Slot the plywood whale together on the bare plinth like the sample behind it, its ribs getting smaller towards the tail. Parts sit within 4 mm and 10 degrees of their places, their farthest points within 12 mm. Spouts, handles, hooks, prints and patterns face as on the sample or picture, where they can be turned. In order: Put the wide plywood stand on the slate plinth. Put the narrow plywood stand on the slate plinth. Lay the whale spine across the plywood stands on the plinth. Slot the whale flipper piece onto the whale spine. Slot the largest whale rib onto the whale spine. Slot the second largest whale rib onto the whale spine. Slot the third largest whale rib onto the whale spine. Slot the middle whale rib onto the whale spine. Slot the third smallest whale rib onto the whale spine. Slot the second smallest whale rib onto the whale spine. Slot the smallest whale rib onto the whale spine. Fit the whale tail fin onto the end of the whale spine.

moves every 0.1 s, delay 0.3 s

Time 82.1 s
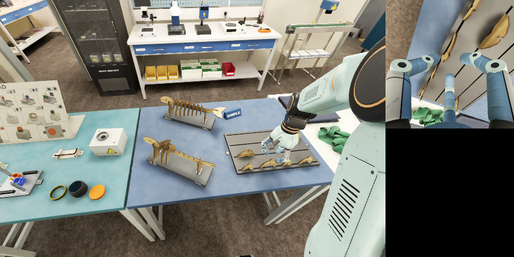C547 R585641347500600497488503599039t500472646i524514646m476514647e563522288

R500511502t500504500i496498500m504498500
R500513503t500504500i496498500m504497500
R500511503t500504500i496498500m504497500
R499508502t500504500i496498500m504497500
Rt500504500i496497500m505498500
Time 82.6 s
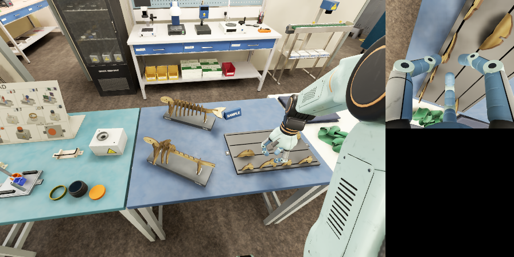C547 R585645348500600497488503599030t500477646i520512646m480512647e564524290

R500501500t500504500i496497500m505498500
Rt500504500i496497500m505498500
Rt500504500i496498500m505497500
Rt500504500i496498500m505497500
Rt500499500i495498500m505497500
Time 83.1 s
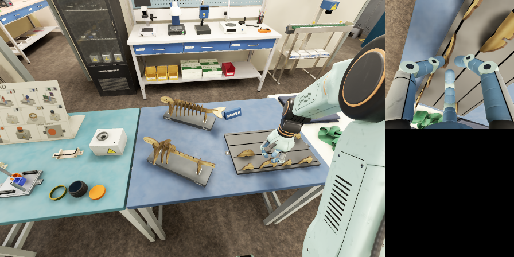C547 R584647349500600497488503599016t500483646i514508647m487508647e564525292

Ri495497500m505497500
Ri495497500m505497500
Ri495497500
Rt500503499i496498498m504498497
Rt500507498i492496495m509495495
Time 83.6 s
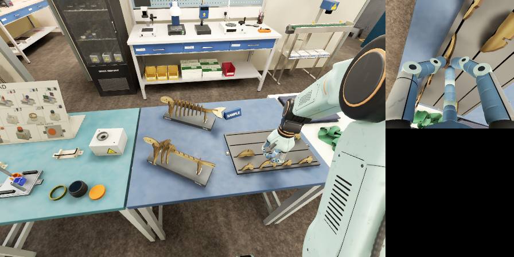C547 R584647349500600497488503599006t500484647i508505647m493504647e564525292

Rt500508497i491495494m510495494
R500498498t500507497m510495494
R500495497
R501491497
R501488498
R500489499
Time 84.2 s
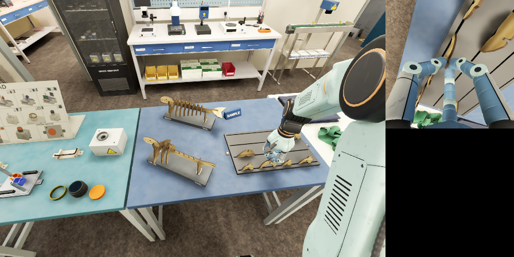C547 R584647348500600497488503599001t500486646i506502646m496502647e564524291

R500493500
R500497500
hold
hold
R499494500t500509496i488495493m512494492
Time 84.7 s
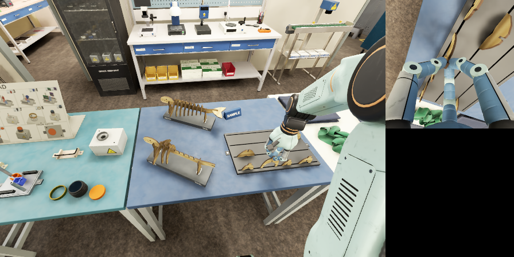C547 R585642347500600497488503599001t500486646i506502646m495502647e563523288

R498487500500499500500i488494492m513493491
R492477501500498500500i487494492
R484469501500496500500t500509496
R471466502500492500500
R460468503500488501500
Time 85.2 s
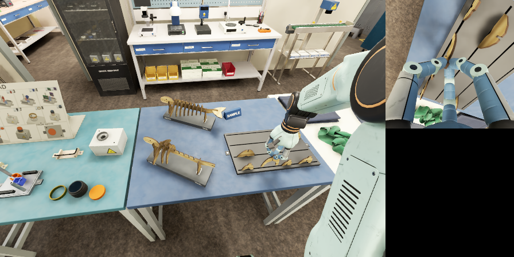C547 R584638347501600497487503599001t500487646i506502646m495502647e561520285

R452474503501485501500
R448479503501484501500
R446484503500484501500
R446489503500485502500
R445492503500485502500
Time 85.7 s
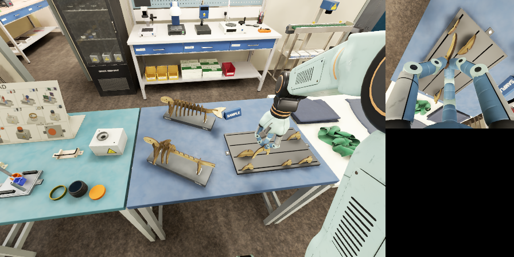C547 R567622348501600498470502595001t500487646i506502646m495502647e555516276

R446493504501484501500
R444495503501484501500
R445497503500485502500
R443498504500484502500
R444500504501484502500
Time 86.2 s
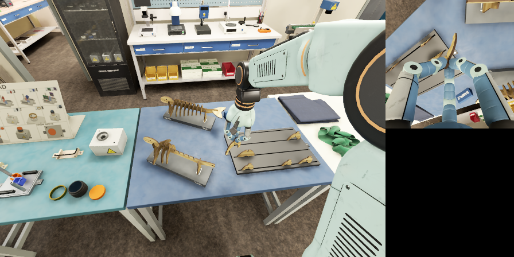C547 R533616350501600499440501580001t500487646i506502646m495502647e546515274

R445502503501485502500
R445504503500485501500
R445509503500485501500
R448514503501486502500
R458520502501490502500
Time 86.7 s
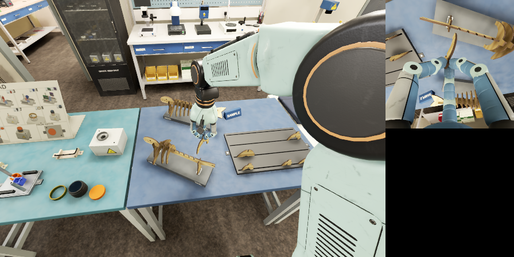C547 R502615351499600500419499559001t500487646i506502646m495502647e535519281

R470524501500495501500
R484521501500498501500
R494516501
R499510500
R500504500
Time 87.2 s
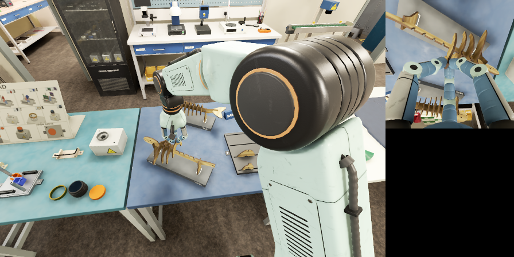C547 R479625352498600500410499543001t500487646i506502646m495502647e525527288

hold
hold
R501503500501500499500
R501505500
R500505500
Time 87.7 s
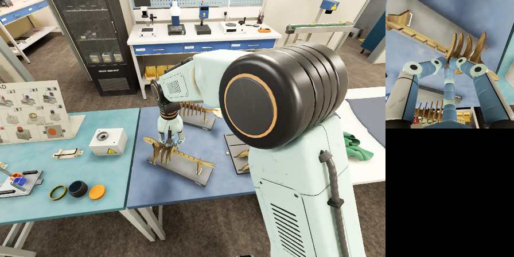C547 R478628352497600500409498542001t500487646i506502646m495502647e524527289

R500505500
hold
hold
hold
R500503500t500517491i479489484m522488483
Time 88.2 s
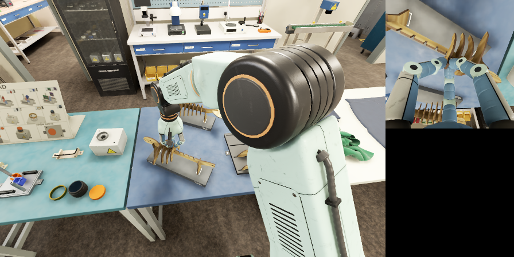C547 R478631352498600501409498542001t500487646i506502646m495502646e524528289

R501505499499500501500t500526483i469483471m532482470
R501507499499500502500t500528480i466482466m535481464
R500508500
R500509500
R500509500t500527482
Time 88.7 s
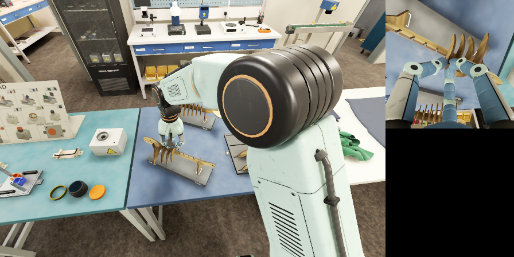C547 R479632352497600500409497542000t500488645i505502645m496502646e524528290

R500509500
R500511500
R500510500
R500507500
Rm534480465
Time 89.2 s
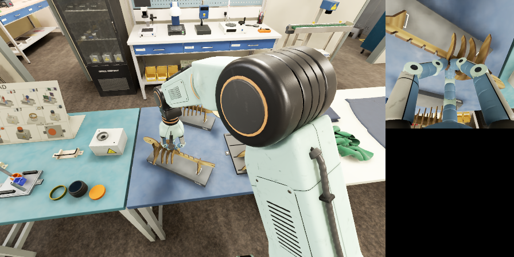C547 R479636352497600500409497542000t500489645i505502645m496503646e523529291

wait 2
R500502500t500514492i481489486m520488485
R500501500t500501500i499500500m501500500
R500501500t500498500i502501500m498501500
R500500500t500496500i503502500m497502500
R500495501t500489500i512506499m486507499
R502488501t500480501i517509500m478511499
